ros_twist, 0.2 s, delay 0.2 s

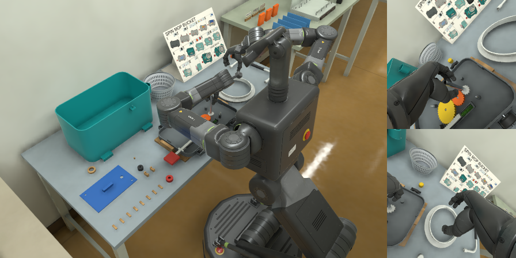R 450 -332 923, 0 0 -100, 100 -9 0, 58, tips 15 10 124, 24 83 125, 6 83 126, -10 40 66, -21 39 59. L 443 -159 816, -1 0 -100, -97 26 1, 22, tips 15 -28 125, 24 -65 125, 6 -65 125, -10 -42 60, -22 -41 54. Base. Camera -299 823 1848, 46 -53 -71, -75 -66 0

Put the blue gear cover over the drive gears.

right_twist: {linear: {x: 0.001, y: 0.005, z: 0.167}, angular: {x: 0.00, y: 0.00, z: 0.00}}
right_gripper: {position: 0.058}
right_thumb: {thumb_x: 0.000, thumb_y: 0.000, thumb_z: 0.000}
right_index: {index_x: 0.000, index_y: 0.000, index_z: 0.000}
right_middle: {middle_x: 0.000, middle_y: 0.000, middle_z: 0.000}
right_ring: {ring_x: 0.000, ring_y: 0.000, ring_z: 0.000}
right_little: {little_x: 0.000, little_y: 0.000, little_z: 0.000}
left_twist: {linear: {x: -0.003, y: 0.003, z: 0.121}, angular: {x: 0.00, y: 0.00, z: 0.00}}
left_gripper: {position: 0.040}
left_thumb: {thumb_x: 0.000, thumb_y: 0.024, thumb_z: 0.000}
left_index: {index_x: 0.000, index_y: -0.026, index_z: 0.000}
left_middle: {middle_x: -0.004, middle_y: -0.027, middle_z: 0.000}
left_ring: {ring_x: 0.000, ring_y: 0.000, ring_z: 0.000}
left_little: {little_x: 0.000, little_y: 0.000, little_z: 0.000}
cmd_vel: {linear: {x: 0.000, y: 0.000}, angular: {z: 0.00}}
